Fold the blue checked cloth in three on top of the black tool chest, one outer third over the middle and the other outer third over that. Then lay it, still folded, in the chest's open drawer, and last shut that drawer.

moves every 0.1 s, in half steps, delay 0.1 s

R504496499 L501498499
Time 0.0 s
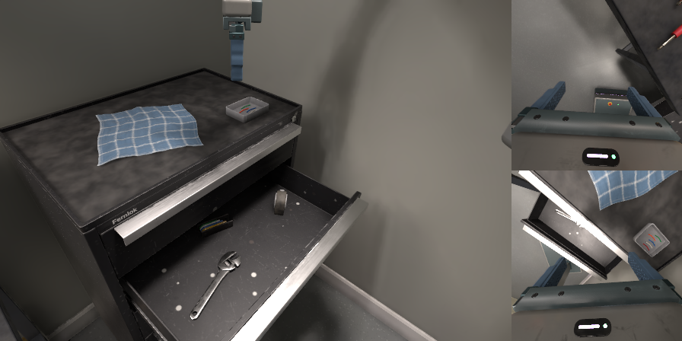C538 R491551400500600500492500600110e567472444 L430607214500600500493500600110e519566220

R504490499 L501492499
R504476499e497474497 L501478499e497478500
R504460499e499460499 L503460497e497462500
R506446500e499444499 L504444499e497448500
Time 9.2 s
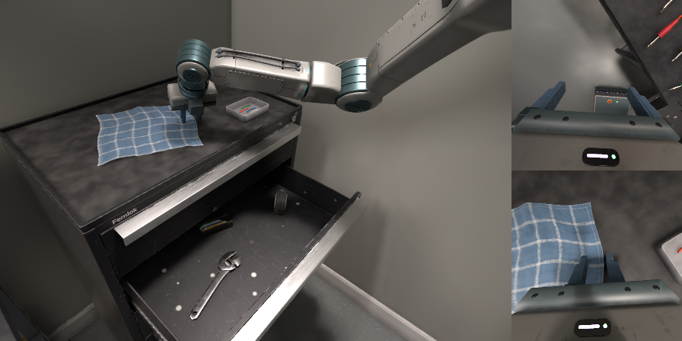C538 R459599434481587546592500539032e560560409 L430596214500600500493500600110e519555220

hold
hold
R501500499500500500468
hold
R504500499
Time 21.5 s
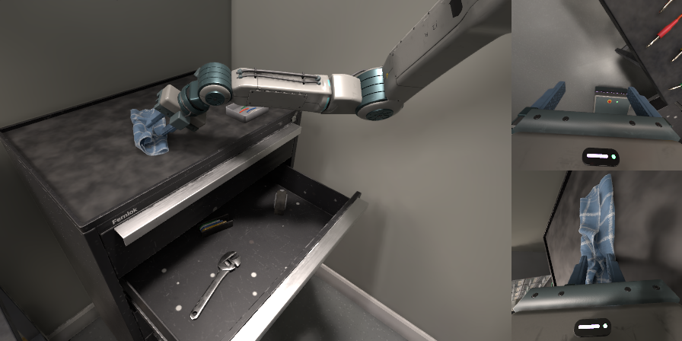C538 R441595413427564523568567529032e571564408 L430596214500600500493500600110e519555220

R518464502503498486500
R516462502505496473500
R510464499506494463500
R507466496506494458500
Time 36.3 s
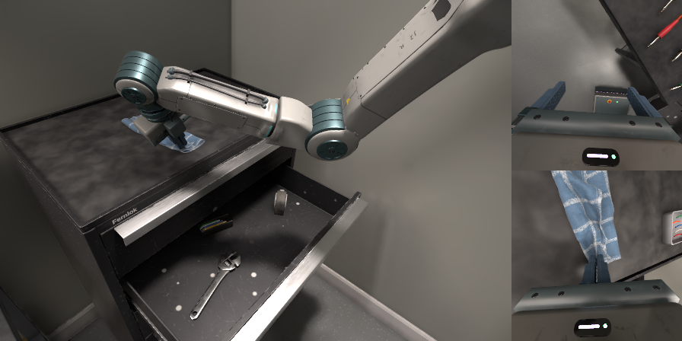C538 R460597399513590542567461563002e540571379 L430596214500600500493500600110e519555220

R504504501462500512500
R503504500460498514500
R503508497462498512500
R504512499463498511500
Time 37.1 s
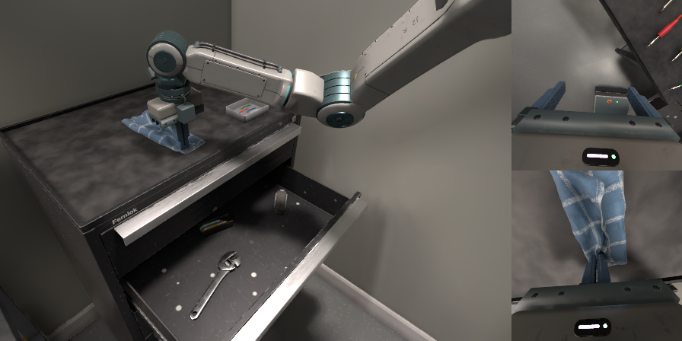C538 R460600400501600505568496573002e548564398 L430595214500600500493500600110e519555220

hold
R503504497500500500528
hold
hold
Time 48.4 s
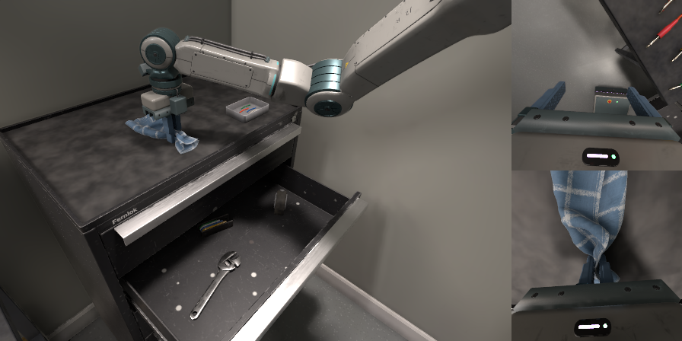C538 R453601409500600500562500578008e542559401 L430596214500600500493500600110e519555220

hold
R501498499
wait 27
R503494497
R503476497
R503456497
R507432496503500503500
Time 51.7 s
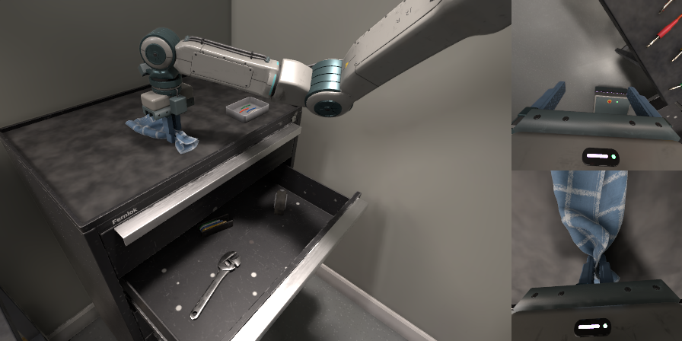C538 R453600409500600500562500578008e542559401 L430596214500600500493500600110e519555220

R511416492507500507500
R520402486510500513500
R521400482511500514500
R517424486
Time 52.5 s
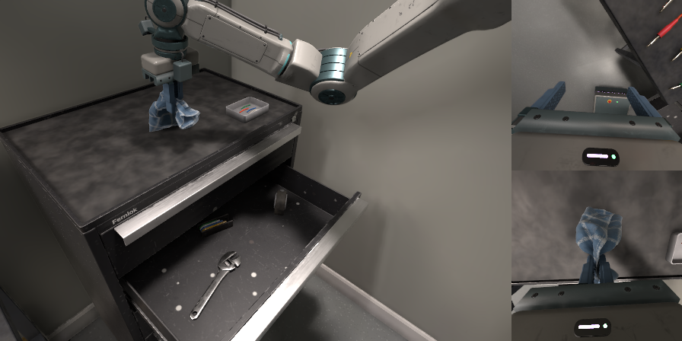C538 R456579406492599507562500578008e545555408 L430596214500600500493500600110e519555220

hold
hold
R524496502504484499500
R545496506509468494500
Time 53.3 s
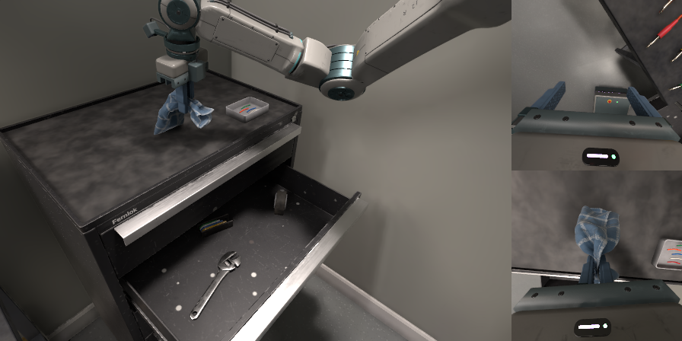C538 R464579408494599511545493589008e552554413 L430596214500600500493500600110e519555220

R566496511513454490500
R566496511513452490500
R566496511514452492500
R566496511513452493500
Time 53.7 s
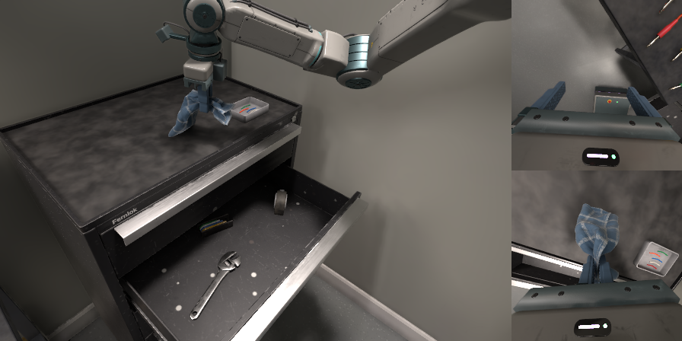C538 R475579410495599516519485597008e562550421 L430596214500600500493500600110e519555220

R568498506511454492500
R564500502511454492500
R559504495513454490500
R557508486514454492500
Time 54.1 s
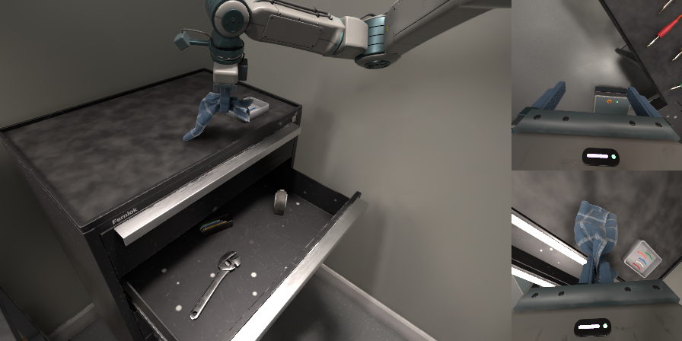C538 R484579412494597521494478597008e573541430 L430596214500600500493500600110e519555220

R554514472514454492495
R554520458511454492500
R550526443511454492500
R546530433511454492500
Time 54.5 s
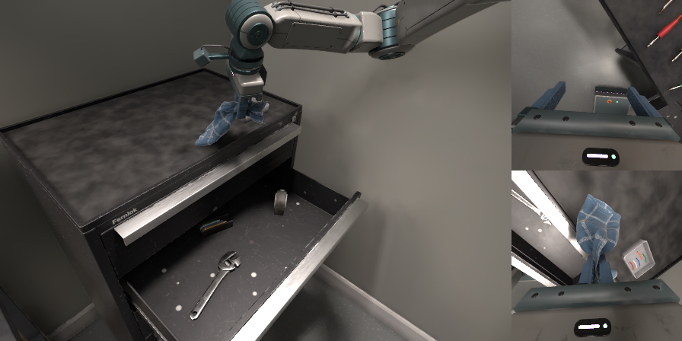C538 R493581409492596528467471590008e580538432 L430596214500600500493500600110e519555220

R543534427513452490500
R540534424514452492500
R542536423514452492500
R540534427513456493500
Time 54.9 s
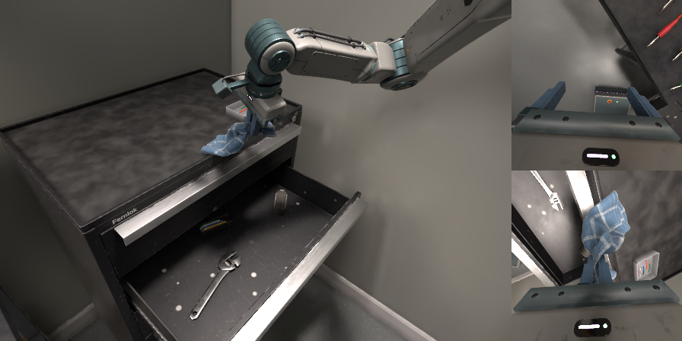C538 R502587397488594532440468573006e587554420 L430596214500600500493500600110e519555220

R530522448509468494500
hold
R506502492
hold
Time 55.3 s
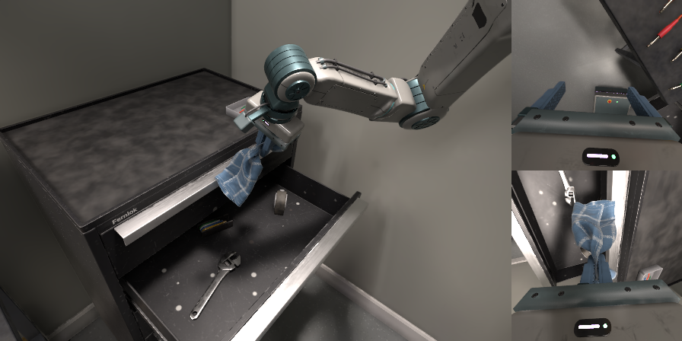C538 R507592387485593535425466557006e594567404 L430596214500600500493500600110e519555220

hold
hold
hold
hold
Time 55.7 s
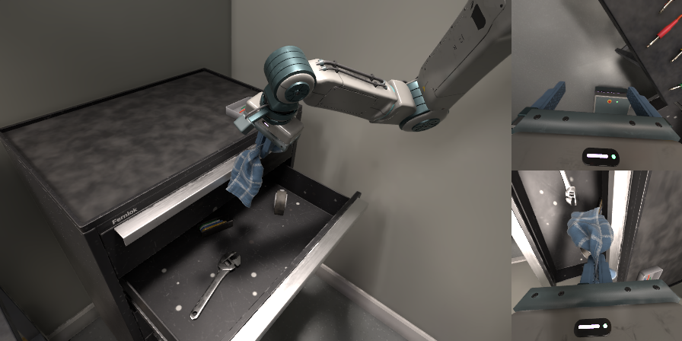C538 R506593387485593534425467557006e594568403 L429596214500600500493500600110e519555220

hold
hold
hold
hold
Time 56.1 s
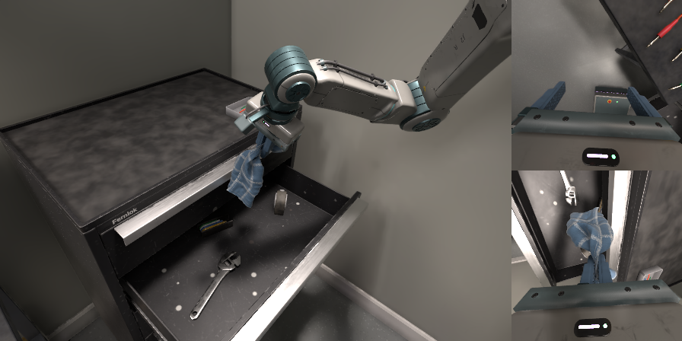C538 R507592387485593534425467557006e594568403 L430596214500600500493500600110e519555220

hold
hold
hold
hold
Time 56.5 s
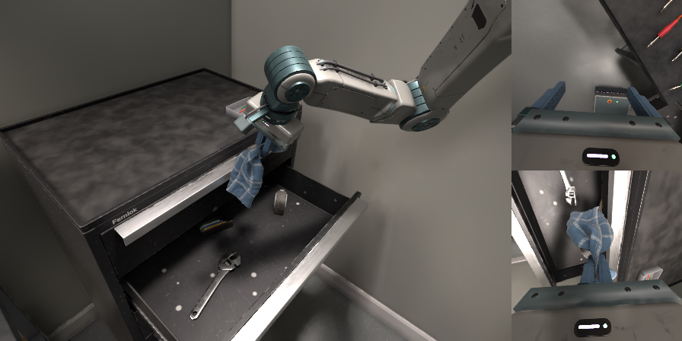C538 R507593387485593534425467557006e594568403 L430596214500600500493500600110e519555220

hold
hold
hold
R502536482499500493500
R500576463496502487500
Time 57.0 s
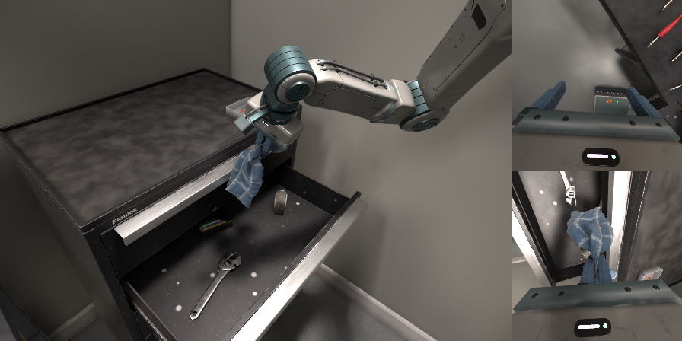C538 R507593387485593534425467557006e594568403 L430596214500600500493500600110e519555220

R499608445495502483500
R499614439496502482500
R502616442495504480500
R506618449492504480500
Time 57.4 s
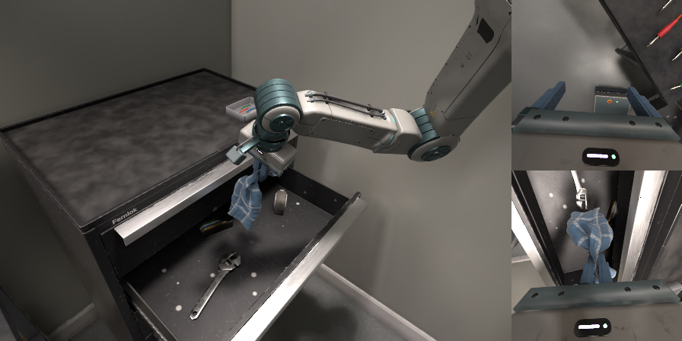C538 R506608380494595532423475559006e595578384 L430596214500600500493500600110e519555220

R513618459489504480500
R522616468486506480500
R530614482483506480500
R537612495482506481500
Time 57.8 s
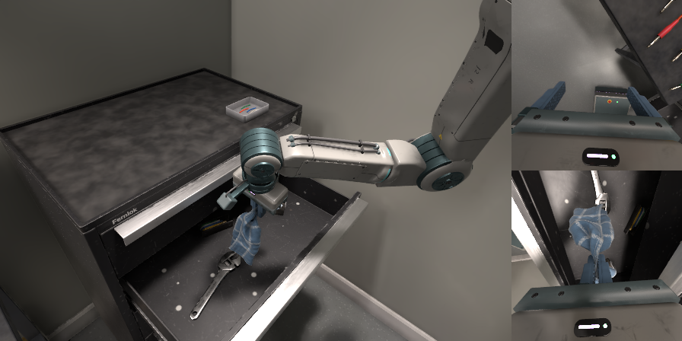C538 R508628373506596527423487562006e594583370 L430596214500600500493500600110e519555220

R541606510486504486500
R544596524
R545588537
R546582547
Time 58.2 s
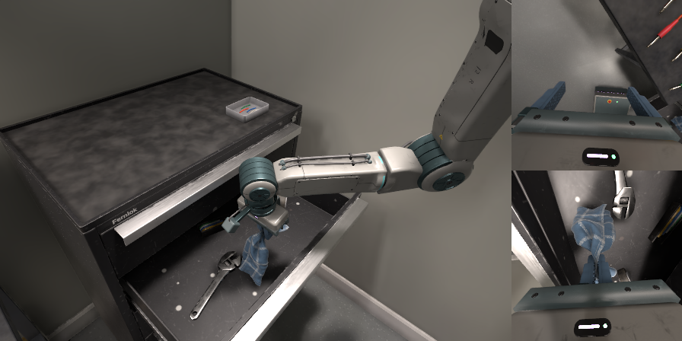C538 R514647373516597519424500565005e595582371 L430596214500600500493500600110e519555220

R548580551
R545578551499500501500
R539574543493500507500
R528570531484500513500
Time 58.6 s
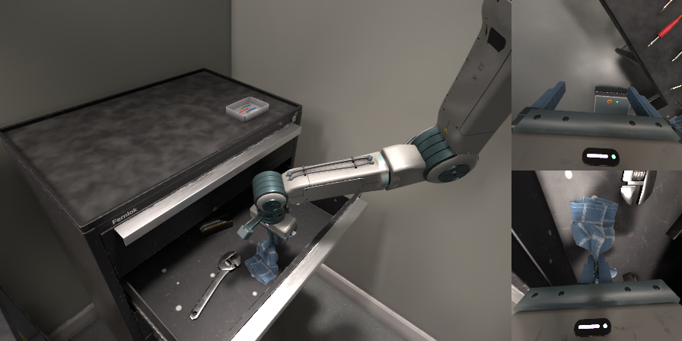C538 R520659380516597518424500565005e599581376 L430596214500600500493500600110e519555220

R520566520477500520500
R515560513473500524500
R510540507480500520500
hold
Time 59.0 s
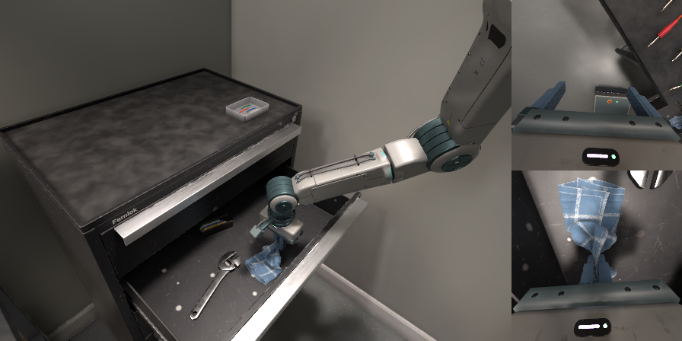C538 R525673386507599508424500565005e603578381 L430596214500600500493500600110e519555220

hold
hold
hold
hold
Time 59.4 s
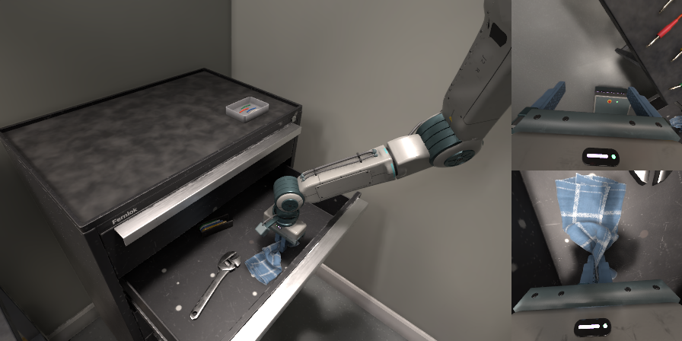C538 R526676386502600503424500565005e604577383 L430596214500600500493500600110e519555220

hold
R500498500
hold
hold
hold
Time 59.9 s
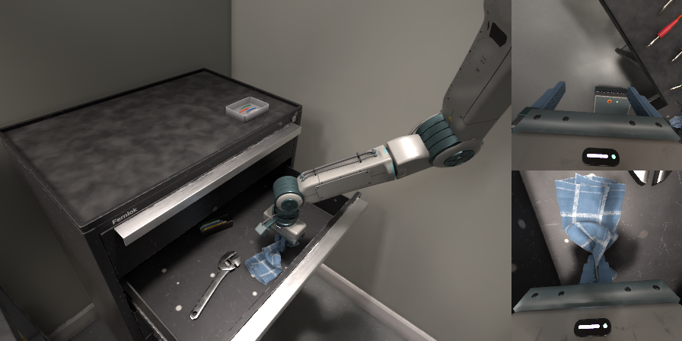C538 R526676386502600503424499565005e604577383 L430596214500600500493500600110e519555220

R500498500499500499535
hold
hold
hold
hold
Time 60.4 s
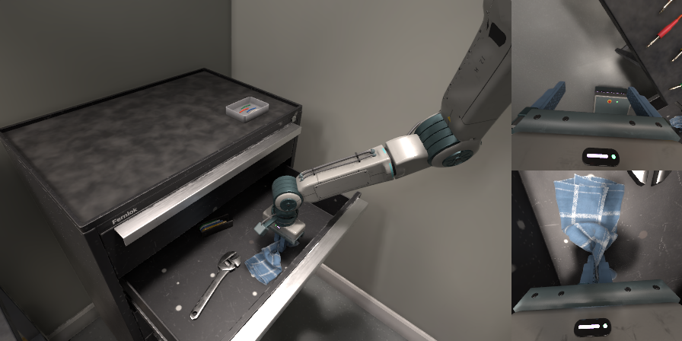C538 R525676386502600502424500566011e603577383 L430596214500600500493500600110e519555220

hold
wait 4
R501492499
R501474499499500501500
R501452499497500503500
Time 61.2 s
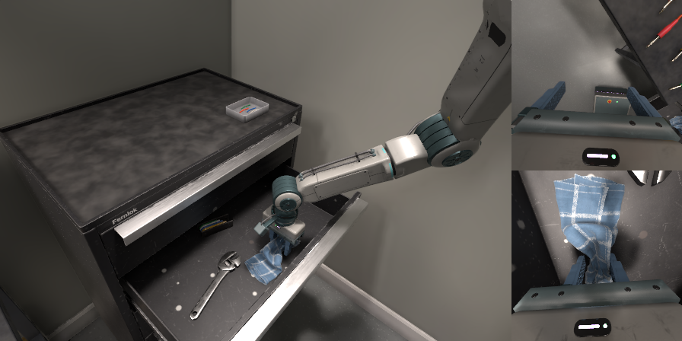C538 R525676386503600502424500565040e603577383 L430596214500600500493500600110e519555220

R503436500496500504500
R503434497496500504500
R504452499
hold
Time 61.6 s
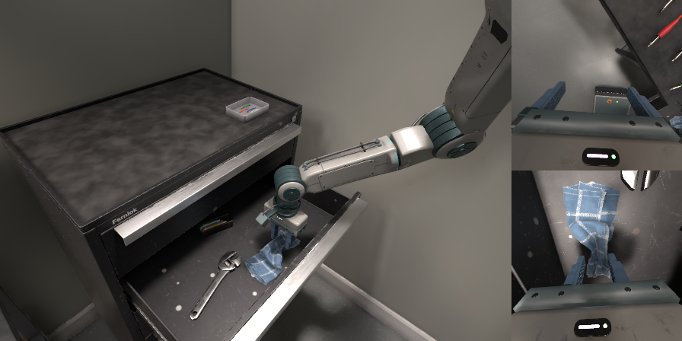C538 R525667387501600501424500565040e607574388 L430596214500600500493500600110e519555220

R501490499
hold
hold
hold
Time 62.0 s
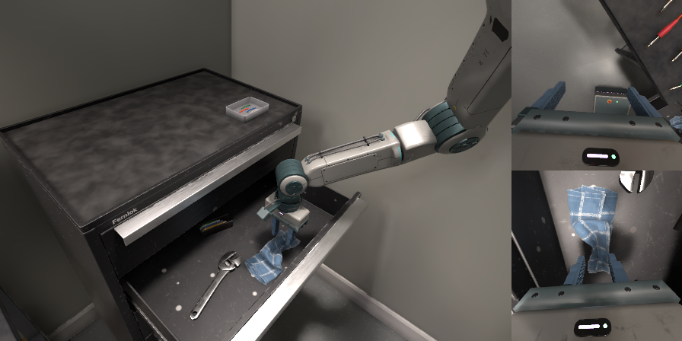C538 R525664386500600500424500565040e608573390 L430596214500600500493500600110e519555220

R500498500500500500460
hold
hold
hold
hold
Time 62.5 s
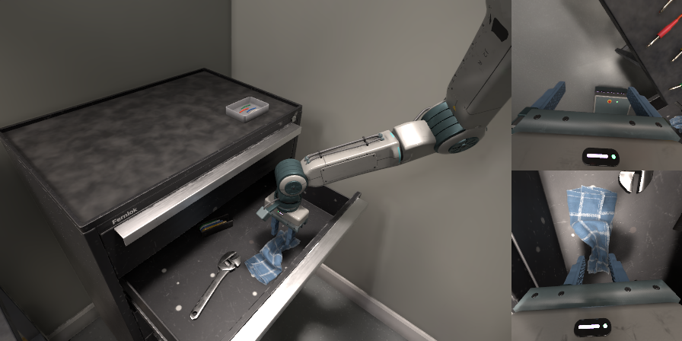C538 R525664386500600500424500565040e608573390 L430596214500600500493500600110e519555220

hold
hold
hold
R503506500
R501520501
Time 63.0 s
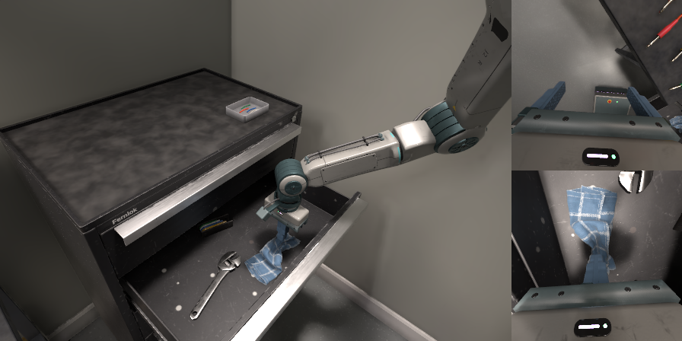C538 R525664386500600500424500565000e608573390 L430596214500600500493500600110e519555220

R500534500
R499542501
R499546501
R499546501
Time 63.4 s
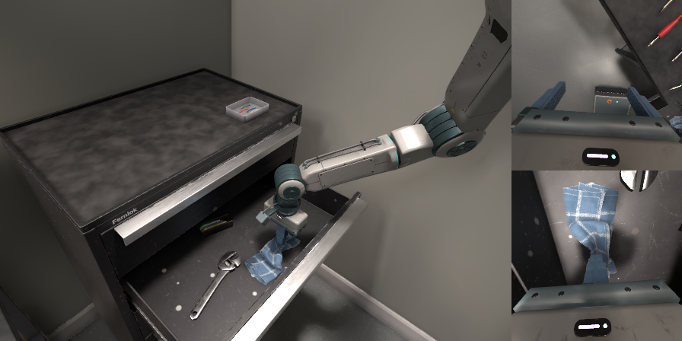C538 R525669387501600500424501565000e606574388 L430596214500600500493500600110e519555220

R499538501
hold
hold
hold
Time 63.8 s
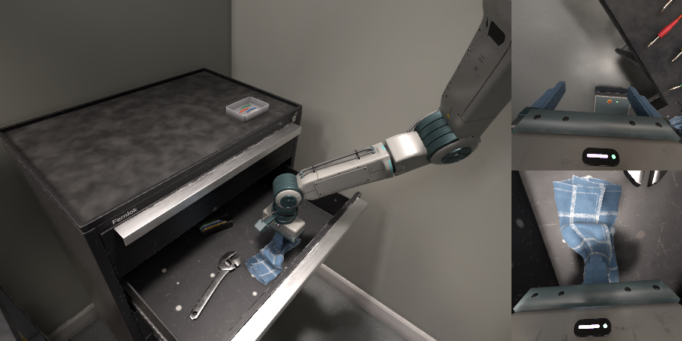C538 R525676387501600500424501565000e603576385 L430596214500600500493500600110e519555220

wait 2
R501498499501500501540
R501498499500500500540
R501498499500500500540
R501498499500500500540
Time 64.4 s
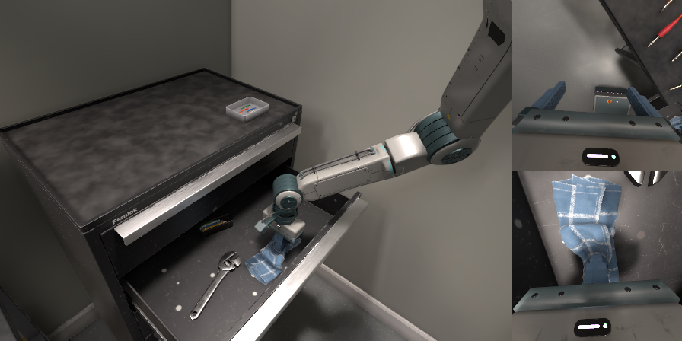C538 R525676387500600500424500565002e603576385 L430596214500600500493500600110e519555220

R501498499500500500523
hold
hold
hold
hold
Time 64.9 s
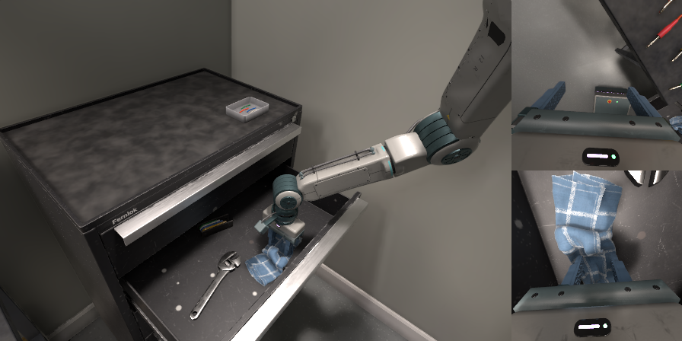C538 R525676387501600500424501565046e603576385 L430596214500600500493500600110e519555220

hold
R500484500
R500460500
R500436497
R496422490
R487416479
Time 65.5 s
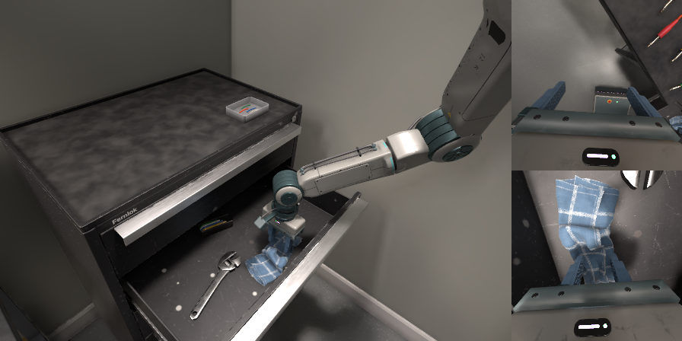C538 R524672387500600500424500565046e605575387 L430596214500600500493500600110e519555220

R474414462
R472428460
R480456472
hold
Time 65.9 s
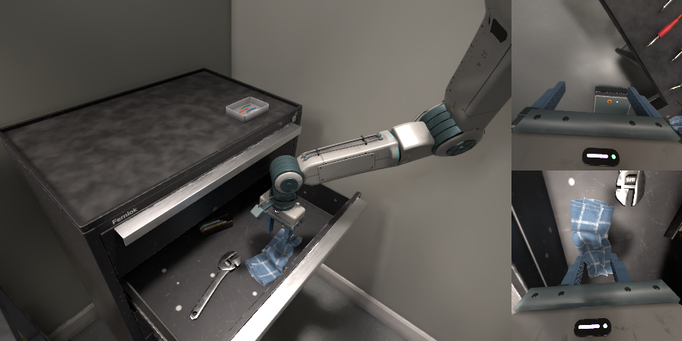C538 R521658382500600500424500565046e606574389 L430596214500600500493500600110e519555220

R500494497
hold
hold
hold
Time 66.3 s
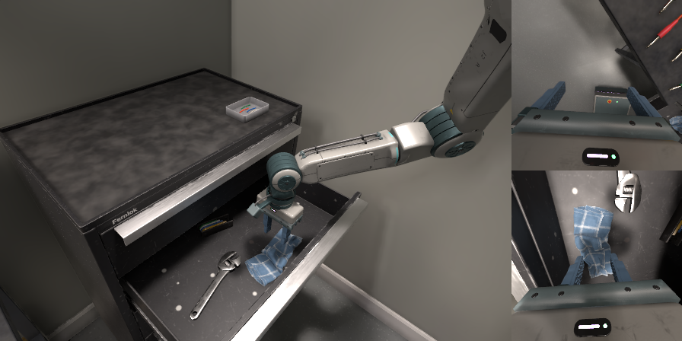C538 R520656381501600500424500565046e606574388 L430596214500600500493500600110e519555220

hold
R500500497501516499514
R500502497501532496500
R500502494500544494500
